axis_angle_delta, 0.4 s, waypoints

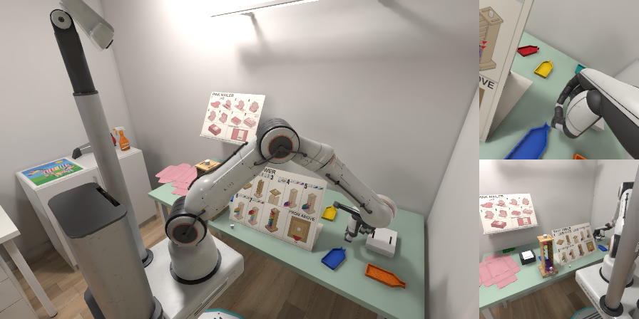R 592 -326 849, -3 21 -98, 99 15 0, 0, tips 24 52 154, 26 79 156, 9 62 93, -14 58 83, -30 58 75. Base. Camera -230 -496 1561, 66 62 -42, 66 -75 -5

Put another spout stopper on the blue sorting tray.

position: -6.2 0.2 -0.5; rotation: 0.00 0.05 -1.00 15.0; thumb: 0.1 0.6 -0.2; index: 0.1 -0.6 -0.2; middle: 0.0 0.2 -0.3; ring: 0.0 0.2 -0.3; little: 0.0 0.1 -0.2
base: 0.0 0.0 0.0
